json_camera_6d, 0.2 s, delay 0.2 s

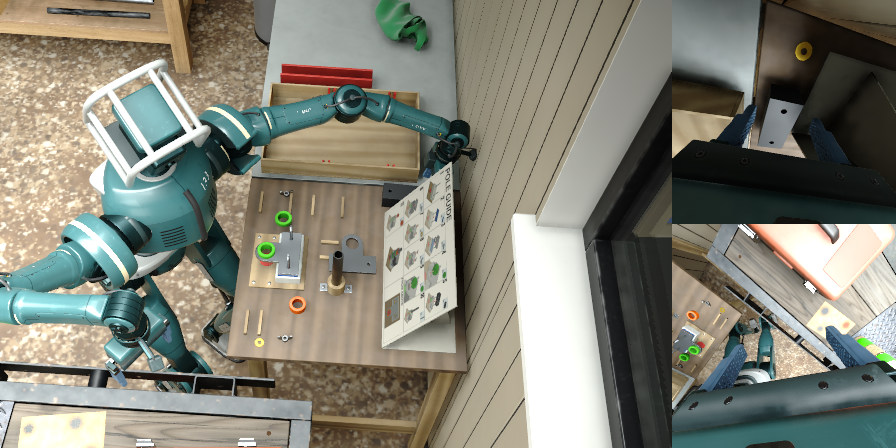R -380 267 1549, -4 54 84, -62 64 -44, 110. L 262 -111 2209, -29 60 75, -1 78 -63, 74. Base. Camera 1871, 4 -54 -84
{"right": {"position": [-0.380, 0.267, 1.549], "rotation": [0.780, 0.541, -0.314, -0.624, 0.645, -0.441], "gripper": 0.110}, "left": {"position": [0.262, -0.111, 2.209], "rotation": [0.957, 0.192, 0.215, -0.014, 0.778, -0.628], "gripper": 0.074}, "base": [0.000, 0.000, 0.000]}

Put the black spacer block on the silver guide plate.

{"right": {"position": [-0.380, 0.267, 1.549], "rotation": [0.780, 0.541, -0.314, -0.624, 0.645, -0.441], "gripper": 0.110}, "left": {"position": [0.250, -0.106, 2.218], "rotation": [0.949, 0.209, 0.234, -0.012, 0.769, -0.639], "gripper": 0.074}, "base": [0.000, 0.000, 0.000]}
